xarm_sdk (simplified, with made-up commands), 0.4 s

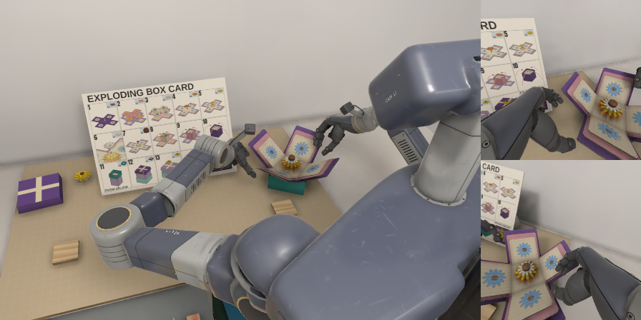R 507 -255 132, 9 41 -91, 98 -21 0, 28, tips 15 25 125, 24 68 125, 6 69 125, -10 41 64, -21 39 59. L 566 -33 106, -13 -56 -82, -97 23 0, 74, tips 15 -2 125, 23 -92 126, 6 -91 125, -10 -40 66, -22 -39 60. Camera -149 405 816, 67 -38 -64, -48 -87 2
right.set_servo_cartesian([506.8, -255.0, 131.6, 179.7, -25.0, 77.9])
right.set_gripper_position(248)
right.move_thumb(14.8, 25.4, 124.6)
right.move_index(23.6, 68.2, 125.3)
right.move_middle(6.4, 68.7, 125.1)
right.move_ring(-10.2, 40.9, 64.0)
right.move_little(-21.2, 38.9, 58.9)
left.set_servo_cartesian([566.4, -33.0, 106.2, 179.9, -35.1, -103.1])
left.set_gripper_position(658)
left.move_thumb(14.6, -2.1, 124.5)
left.move_index(23.4, -91.6, 125.6)
left.move_middle(5.9, -91.4, 124.9)
left.move_ring(-9.7, -40.1, 66.3)
left.move_little(-21.6, -39.2, 59.7)

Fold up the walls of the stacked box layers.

right.set_servo_cartesian([492.4, -298.9, 107.6, 180.0, -29.8, 71.7])
right.set_gripper_position(243)
right.move_thumb(15.0, 25.5, 124.7)
right.move_index(23.6, 68.5, 125.7)
right.move_middle(6.5, 68.8, 125.0)
right.move_ring(-10.2, 39.9, 65.6)
right.move_little(-20.9, 38.9, 59.3)
left.set_servo_cartesian([566.2, -31.1, 101.4, 180.2, -30.0, -102.7])
left.set_gripper_position(661)
left.move_thumb(14.7, -1.6, 124.5)
left.move_index(23.4, -91.4, 125.6)
left.move_middle(5.9, -91.7, 124.9)
left.move_ring(-9.7, -40.1, 66.4)
left.move_little(-21.4, -39.3, 59.8)
